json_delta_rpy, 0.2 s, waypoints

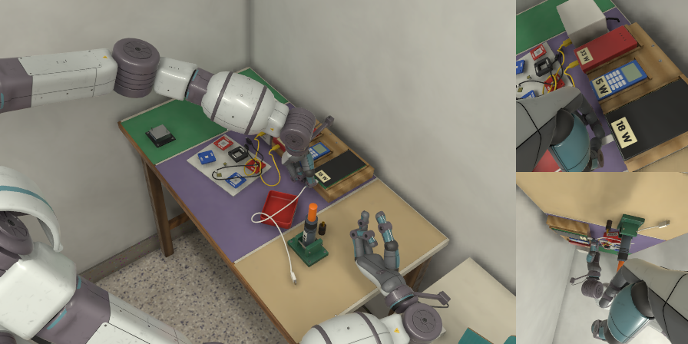R 745 -356 256, 32 65 69, -17 76 -63, 12, tips 21 35 153, 23 81 155, 9 55 93. L 825 -55 41, 15 -52 -84, 2 -85 53, 0, tips 16 -51 133, 28 -65 136, 9 -55 82. Base. Camera 88 -815 1234, 40 55 -74, 82 -58 1

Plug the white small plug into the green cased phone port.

{"right": {"position": {"x": -0.6, "y": 0.0, "z": 3.4}, "rotation": {"roll": 0.0, "pitch": -0.2, "yaw": 0.0}, "thumb": {"thumb_x": 0.1, "thumb_y": -0.2, "thumb_z": 0.0}, "index": {"index_x": -0.1, "index_y": 0.5, "index_z": 0.1}, "middle": {"middle_x": 0.0, "middle_y": 0.0, "middle_z": -0.3}}, "left": {"position": {"x": 17.5, "y": -2.6, "z": 1.0}, "rotation": {"roll": 0.0, "pitch": -0.2, "yaw": -0.3}, "thumb": {"thumb_x": 11.1, "thumb_y": -17.7, "thumb_z": -10.7}, "index": {"index_x": 3.6, "index_y": 18.1, "index_z": -12.0}, "middle": {"middle_x": 0.0, "middle_y": -0.1, "middle_z": 0.5}}, "base": {"forward": 0.1, "left": 0.0, "turn_left": 0.0}}
